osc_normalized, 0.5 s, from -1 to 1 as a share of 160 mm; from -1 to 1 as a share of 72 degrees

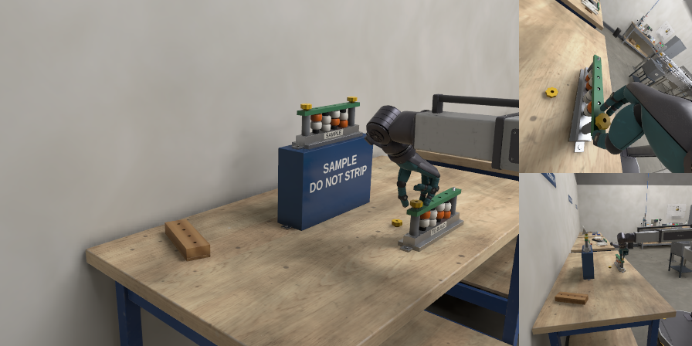R 670 -79 122, 1 0 -100, -27 -96 0, 38, tips 15 21 122, 24 75 123, 6 75 123, -8 30 74, -18 31 67. Base. Camera -78 921 526, 79 -55 -27, -58 -82 0

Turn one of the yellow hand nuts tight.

[-0.011, 0.012, 0.000, -0.004, 0.007, 0.797, 0.18, 0.000, 0.000, 0.000, 0.000, 0.000, 0.000, 0.000, 0.000, 0.000, 0.001, 0.005, 0.016, -0.003, 0.005, 0.008, 0.000, 0.000, 0.000]
